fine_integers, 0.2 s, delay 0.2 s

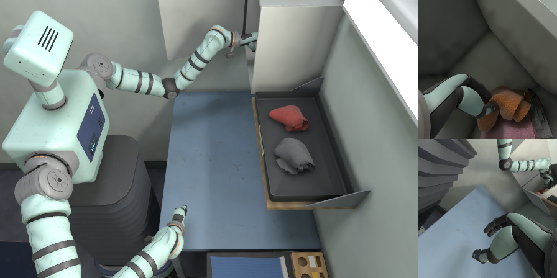R 340 -176 102, 4 20 -98, 18 96 21, 40, tips 13 13 104, 17 65 105, 4 66 105. L 670 377 438, 69 -3 -72, -71 -20 -68, 4, tips 10 -29 104, 17 -45 105, 3 -47 105. Base. Camera 468 -588 1072, -2 63 -77, 100 1 -2
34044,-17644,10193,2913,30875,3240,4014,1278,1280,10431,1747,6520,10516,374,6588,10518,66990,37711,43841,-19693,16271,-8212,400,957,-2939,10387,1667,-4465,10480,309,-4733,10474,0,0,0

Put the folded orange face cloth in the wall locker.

34030,-17649,10197,2913,30875,3256,4000,1268,1293,10432,1763,6537,10493,389,6628,10514,66699,37994,42666,-19411,16414,-7544,0,1409,-4442,9875,1649,-3490,10063,352,-4161,10222,1,-5,0
